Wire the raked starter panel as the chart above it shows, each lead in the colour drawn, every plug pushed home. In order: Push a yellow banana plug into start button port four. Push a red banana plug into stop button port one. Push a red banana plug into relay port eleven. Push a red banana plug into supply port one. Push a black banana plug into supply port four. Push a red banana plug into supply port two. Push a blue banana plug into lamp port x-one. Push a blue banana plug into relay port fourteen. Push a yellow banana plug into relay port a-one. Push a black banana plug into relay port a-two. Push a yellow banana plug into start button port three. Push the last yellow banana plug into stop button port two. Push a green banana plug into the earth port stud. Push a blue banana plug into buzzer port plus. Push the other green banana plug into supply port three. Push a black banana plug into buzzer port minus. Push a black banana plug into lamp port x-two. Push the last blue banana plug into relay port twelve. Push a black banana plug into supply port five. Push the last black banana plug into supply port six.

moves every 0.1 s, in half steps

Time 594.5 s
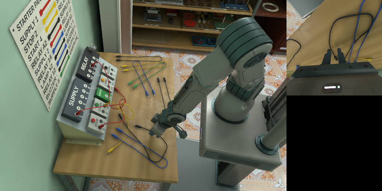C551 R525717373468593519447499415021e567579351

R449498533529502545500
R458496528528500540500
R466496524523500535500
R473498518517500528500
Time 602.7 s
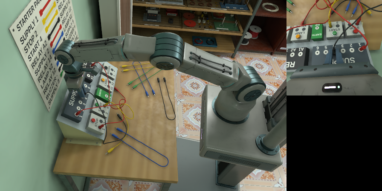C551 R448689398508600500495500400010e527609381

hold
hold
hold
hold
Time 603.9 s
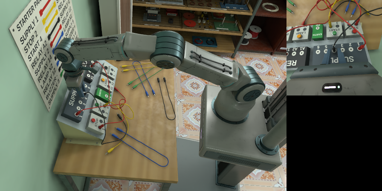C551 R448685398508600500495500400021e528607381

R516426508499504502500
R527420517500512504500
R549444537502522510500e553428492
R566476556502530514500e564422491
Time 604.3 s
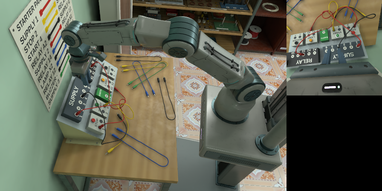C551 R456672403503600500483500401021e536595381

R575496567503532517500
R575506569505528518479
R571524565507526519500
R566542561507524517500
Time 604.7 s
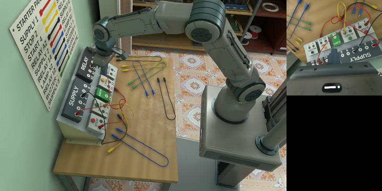C551 R472675418489599504463500407000e549581381

R558560554507522517500
R549574546508520515500
R540584537509518513500
R532590531509516513500
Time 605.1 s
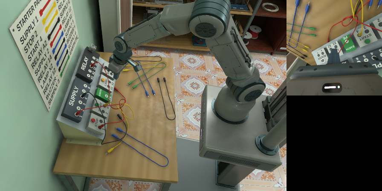C551 R481691427479597512450500413000e552578383

R526594528509514513500
R522594524507512512500
R515586516506508510500
R508572511504506506519
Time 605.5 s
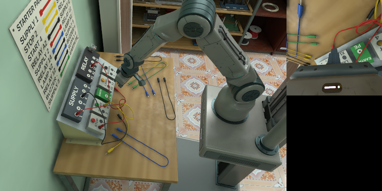C551 R485709431473594518444500417000e546583390

R505554504
R501540503502502501500
R500520500
hold
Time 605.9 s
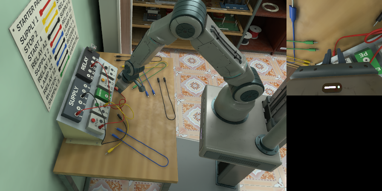C551 R486718432472594520442500419019e541588394

hold
R500500500
hold
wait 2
R496522498
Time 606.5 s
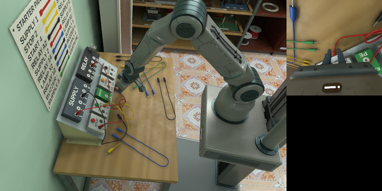C551 R486718432472594520442500418019e541588394

R493540497
R496532498498500499500
hold
R502500501
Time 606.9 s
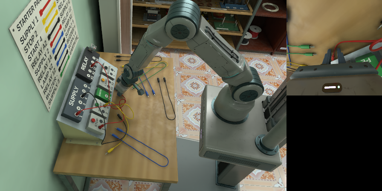C551 R485723431472594520442500418019e538591397

hold
R500502500500500500481
hold
hold
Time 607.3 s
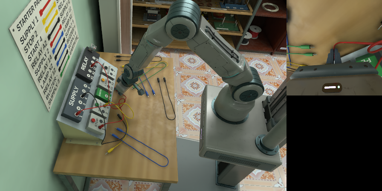C551 R485723431472594519442500418002e538591397

hold
hold
hold
R524494496500518500500
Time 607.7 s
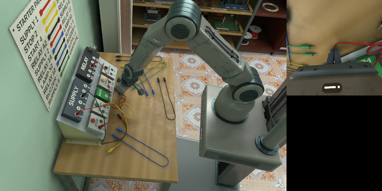C551 R485723431472594519442500418002e538591397

R547490489502536501500
R548494488502536501500
R537502491500528500500
R521504499500516500500
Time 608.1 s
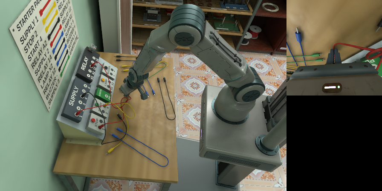C551 R494723429477594526424500434002e539590387

R507502499500506500517
hold
hold
hold
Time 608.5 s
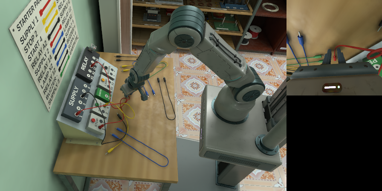C551 R495723429478594527423500437019e539590386

R500496500
R500480500
R501464498
R501470498
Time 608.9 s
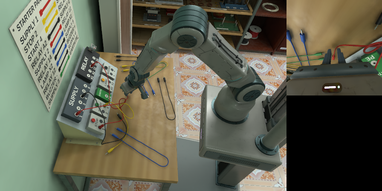C551 R495719429478594527423500436019e542588383

hold
hold
hold
hold
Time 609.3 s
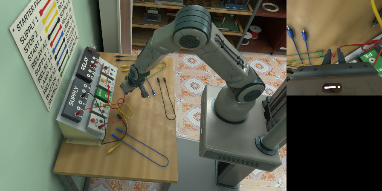C551 R495717429478594527423500436019e542587382

hold
hold
R489490523518504513481
R475482548536510526500e496502503
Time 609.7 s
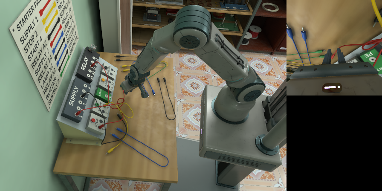C551 R494717431475592531422500437007e542587382

R471490555544512532500e481518511
R474502554545510531526
R479508539533508523500
R487508523522504515500
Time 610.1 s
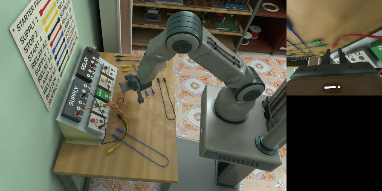C551 R489716441462573557418501443026e537594383

R495504511512502508500
R498502504
hold
R500500500
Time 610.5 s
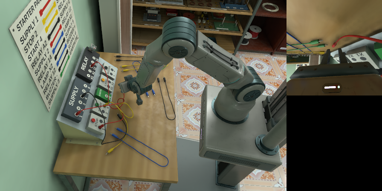C551 R488717443459567562417501445026e535596382

hold
R499504502499506502500
R499508502499512502500
R497512501499512502500
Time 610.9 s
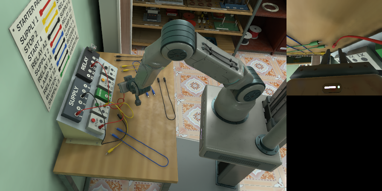C551 R488718443462567564414500449026e534598380

R497512501500508500500
R499510502
R502510501
R502512501
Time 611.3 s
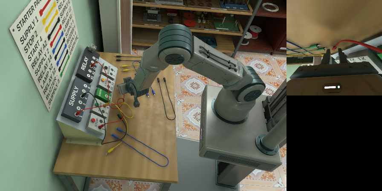C551 R488721444464567565413500451026e532600379

R500512500
R500512500
R500512500
R500512500
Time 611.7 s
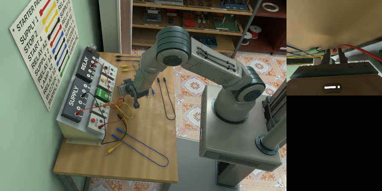C551 R488723444464567565413500451026e531602379

R500500500
hold
hold
hold
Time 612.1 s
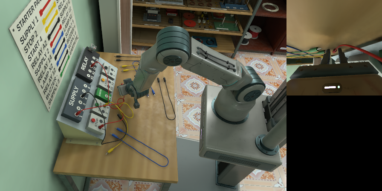C551 R488723444464567565413500451026e531602379

hold
hold
R500500500500500500474
hold
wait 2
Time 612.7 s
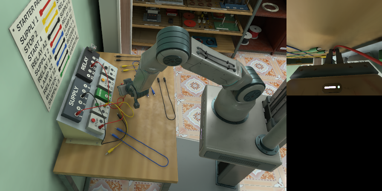C551 R488723444464567565413500451010e531602379

hold
R500482500493500497500
R501458498486500493500
R504450497483500490500
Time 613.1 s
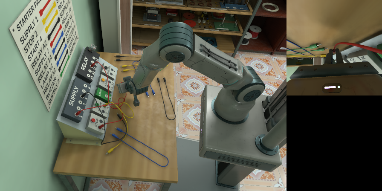C551 R487719443465571561413500451010e534597380

R505460498484500488500
R504468497483502490500
R504474497482502491500
R498468495482498491500
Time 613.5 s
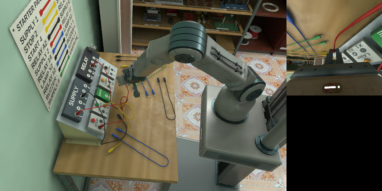C551 R489712443471580553412500452010e539595370

R494462490484498492500
R497448488479496488500
R495426482472490484500
R491410469471482482500
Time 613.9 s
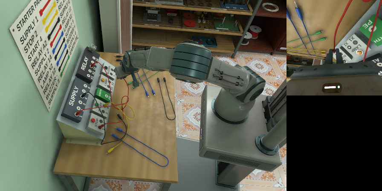C551 R487700440477590537415500448010e541597358

R480408455475476483500e530460508
R469416443481470484500e527468504
R462426431483466485500e522474504
R457438422485466486500e513484504
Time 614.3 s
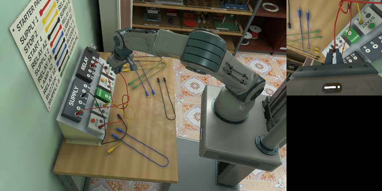C551 R481681428483597518428500431010e547590359

R453452418485464484500e505494504
R449466411488464483500e492506503
R447480408488464483500e484516501
R446490405490462484500e477524502
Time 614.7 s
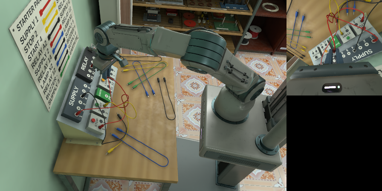C551 R471673409492600506449501414010e546591359

R445496407492460485500e471532501
R445502407493458486500e466540501
R445506407493452486500e463546504
R449518425496456489500
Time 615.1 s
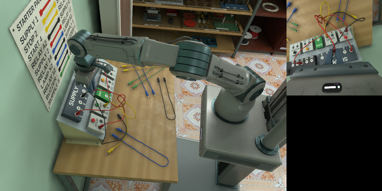C551 R459673389503600500479501402010e539599360

R458538453499470493500
R469548476499484497500
R477544491498492499500
R487528498
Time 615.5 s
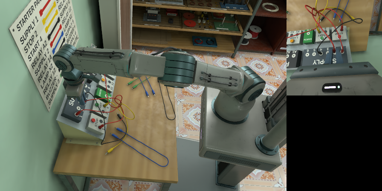C551 R452681382507600500495500400010e532608361

hold
hold
R502498501
hold
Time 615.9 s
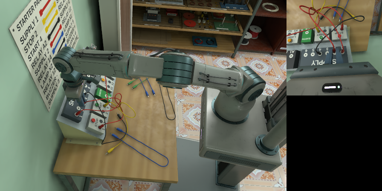C551 R452683382507600500495500400010e532609361

hold
hold
R498502499
R497508501
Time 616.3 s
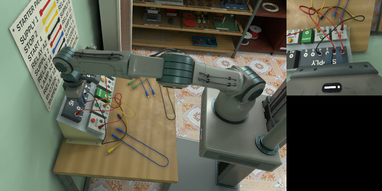C551 R452683382507600500495500400010e532609361

R495510502
R495510502
R493508501
R493510501
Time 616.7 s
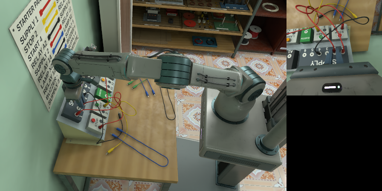C551 R451685382507600500495500400010e531611362

R491512500
R488516501
R485520499
R482524500
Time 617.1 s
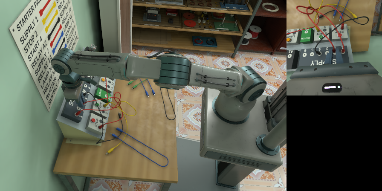C551 R450685382508600500495500400010e529613363

R482528500
R482530500
R483530499
R483530499
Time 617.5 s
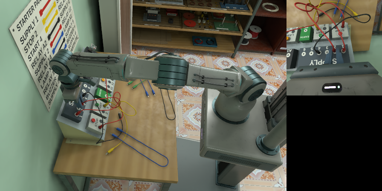C551 R449687383508600500495501400011e528615364

R484528497
hold
hold
R488524497
hold
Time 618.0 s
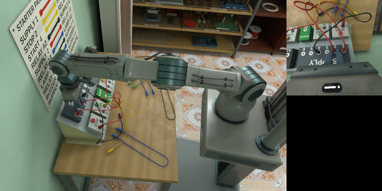C551 R448687383508600500495501400010e528615364

R488522497
R494512499499500502500
R500502500
R501500498500500500500
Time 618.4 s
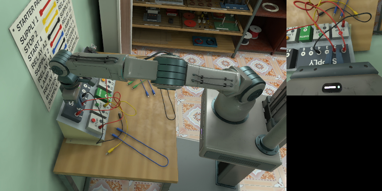C551 R448687383508600500495500400010e528614364

R501500494
hold
R501498498
hold
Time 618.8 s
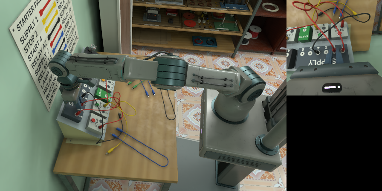C551 R448687382508600500495501400010e528614364

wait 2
R500500500
R501500503
R500502509
R500502513
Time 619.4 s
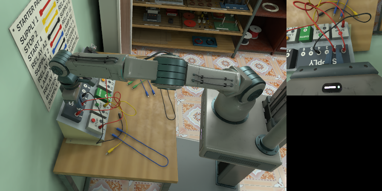C551 R448687383508600500495501400010e528614364

hold
hold
hold
hold
R502498501
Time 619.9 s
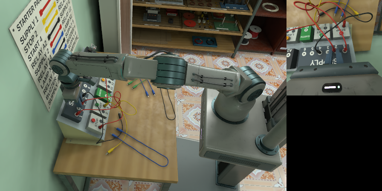C551 R448687384508600500495501400010e528614364

R503496499
R504496497
R503498493e503502488
R503500490
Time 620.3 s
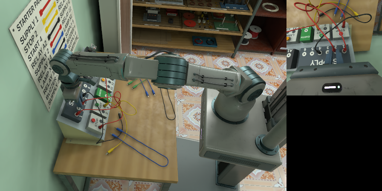C551 R449686383508600500495501400010e529614363

R502502492
hold
R500502500
R496506500
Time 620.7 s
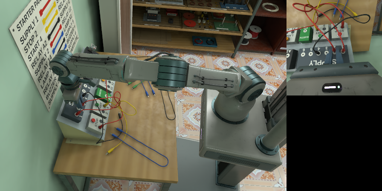C551 R449687382508600500495501400010e529614362

R494508499
R493508501
R491512500
R498502499500500500500
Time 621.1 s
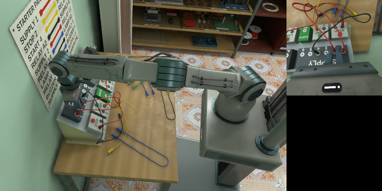C551 R449687382509600500495501400010e528616364

hold
hold
hold
hold
hold
